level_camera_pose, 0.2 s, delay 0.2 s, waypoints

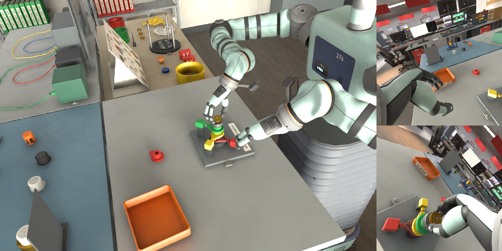R 55 629 768, 1 100 1, -88 1 -47, 24, tips 13 22 104, 20 59 106, 5 58 105. L 119 513 530, -20 88 42, 90 0 44, 42, tips 13 -12 104, 20 -66 105, 5 -66 105. Base. Camera 754, -5 65 76, 100 7 0
R514657442501600501412501453024t500500500i500500500m500500500 L530628383480588542590500544042t500500500i500500500m500500500 B500500500

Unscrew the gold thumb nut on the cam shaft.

R514657442501600500488500401009t500507498i499493498m500495499 L530628382480588542590500544042i500499500
